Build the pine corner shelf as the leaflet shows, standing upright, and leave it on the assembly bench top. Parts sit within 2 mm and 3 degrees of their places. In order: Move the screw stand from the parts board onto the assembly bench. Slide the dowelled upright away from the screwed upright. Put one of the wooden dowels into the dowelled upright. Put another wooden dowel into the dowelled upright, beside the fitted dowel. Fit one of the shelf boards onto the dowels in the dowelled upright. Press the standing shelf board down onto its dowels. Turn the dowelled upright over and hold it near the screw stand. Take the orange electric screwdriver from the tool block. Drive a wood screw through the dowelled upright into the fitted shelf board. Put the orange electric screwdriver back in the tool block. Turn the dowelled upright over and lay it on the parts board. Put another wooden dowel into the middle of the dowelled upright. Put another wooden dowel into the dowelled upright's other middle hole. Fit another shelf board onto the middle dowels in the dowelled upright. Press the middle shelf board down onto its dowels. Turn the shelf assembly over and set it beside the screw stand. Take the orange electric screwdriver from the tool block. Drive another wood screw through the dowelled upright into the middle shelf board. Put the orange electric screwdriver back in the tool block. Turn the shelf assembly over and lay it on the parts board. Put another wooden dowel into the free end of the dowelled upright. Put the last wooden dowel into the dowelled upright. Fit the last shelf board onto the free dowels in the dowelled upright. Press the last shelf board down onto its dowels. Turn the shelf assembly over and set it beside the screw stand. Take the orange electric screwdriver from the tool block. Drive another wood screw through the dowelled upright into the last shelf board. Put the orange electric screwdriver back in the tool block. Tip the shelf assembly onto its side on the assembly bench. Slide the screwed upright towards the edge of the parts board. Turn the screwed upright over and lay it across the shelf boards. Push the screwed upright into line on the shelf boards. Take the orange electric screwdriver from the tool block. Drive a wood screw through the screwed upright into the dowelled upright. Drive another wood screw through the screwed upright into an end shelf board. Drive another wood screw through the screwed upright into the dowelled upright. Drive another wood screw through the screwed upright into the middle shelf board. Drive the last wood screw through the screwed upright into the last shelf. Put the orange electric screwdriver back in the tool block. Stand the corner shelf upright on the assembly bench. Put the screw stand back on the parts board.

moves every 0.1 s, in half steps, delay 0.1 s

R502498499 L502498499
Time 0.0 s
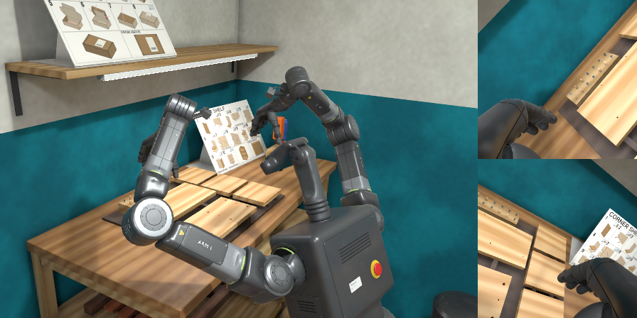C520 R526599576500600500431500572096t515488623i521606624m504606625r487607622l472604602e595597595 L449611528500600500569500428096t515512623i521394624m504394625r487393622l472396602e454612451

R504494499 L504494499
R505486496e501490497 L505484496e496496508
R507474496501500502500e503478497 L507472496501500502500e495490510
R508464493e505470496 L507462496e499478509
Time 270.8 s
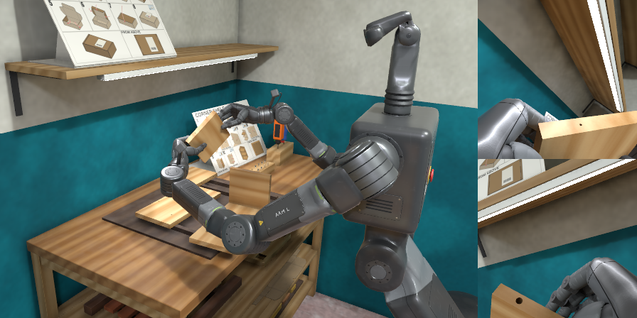C520 R488591586429541443430463561011t515531624i522556625m504557625r488556621l473554609e598634598 L472606574568497573570531436011t515468624i521442625m504441625r487442622l472444609e509629469

hold
Lm500506498
hold
Rt500514496i499489496m500499500
Rt500504499i500497499r500499500
Rt500499500i500501500m500501500r500501500l500501500 L501496496
Rt500499500i500501500m500502500r500502500l500502500
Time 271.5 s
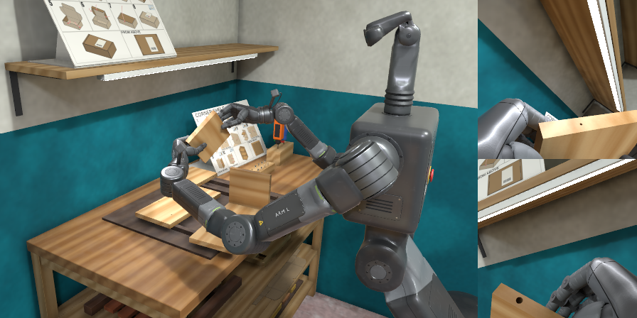C520 R488591586429541443430463561012t515530624i522557625m504557625r488556621l473554609e598634598 L472606574568497573570531436011t516468624i521442625m504442625r488442622l472446609e509629469

Rt500498500i500502500m500503500r500503500l500503500 Lt501480493m500505498l500499500
R504498499t500498500i500502500m500503500r500503500l500503500 L499498496
Rt500494500i500508500m500508500r500509500l500508500
Rt500492500i500512500m500512500r500512501l498516501
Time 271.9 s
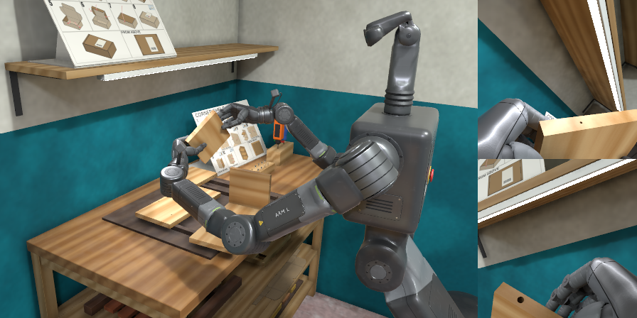C520 R488591587429541443430463561017t515528624i522560625m504560625r488558621l473557609e598634598 L471606574568497573570531436011t516468624i521442625m504442625r488443622l472445609e509629469

R506494500t500495500r500512501l499514500 L498496494501500502500
R522484514i499506500l500510500 L490496484499500504500
R536478526504498499500 L483496474499502509500
R541478526512490498500l500502500 L483496470496502518500
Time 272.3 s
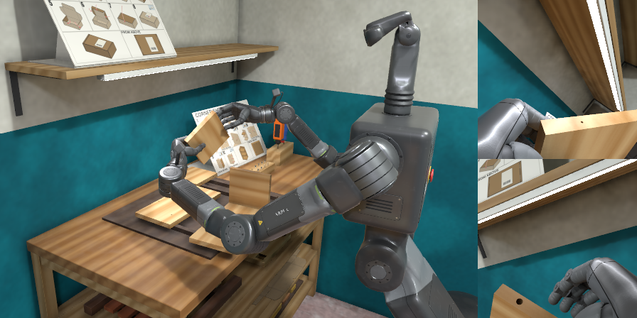C520 R490590588429541443430463561034t515521624i522571625m504571625r488571622l472572609e600633599 L470606573568498573570532436011t516468624i521442625m504442625r488443622l472445609e509629468

R536484519522480497500 L490496472493504528500
R536492513526476495500 L502494474491506535500
R535504505528474495500 L510496473489504536500
R535510498528474495500 L517496475490504537500
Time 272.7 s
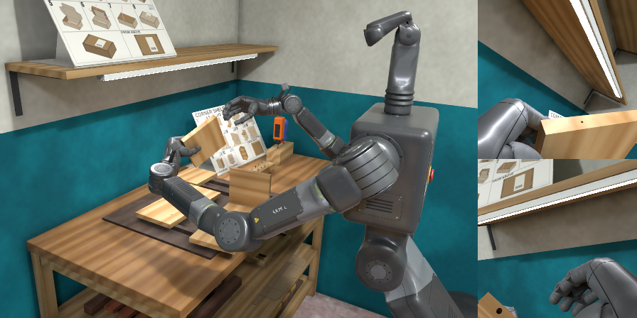C520 R498588593436550441423458548035t515521624i521572625m504572625r488572622l473574609e607626608 L468606567569514571561541432011t516468624i521442625m504442625r488443622l472445609e505625465

R533514493528474495500 L522498478491506535500
R532518489528474495500 L525496481491506535500
R530522488530472494500 L528498484491506535500
R527524486530472494500 L526498485491504537500
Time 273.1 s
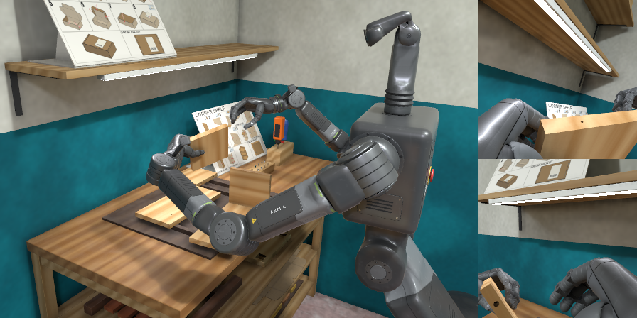C520 R505592592450564442415454523035t515521624i521572625m504572625r488572622l473574609e612621612 L472607563565537567547550427011t516468624i521442625m504442625r488443622l472445609e502624459

R524524483528474495500 L529500486491504537500
R524524483528474495500 L529498486491504535500e486486473
R524524483528474495500 L530498488491506535500
R523524481528474495500 L530498488491506535500
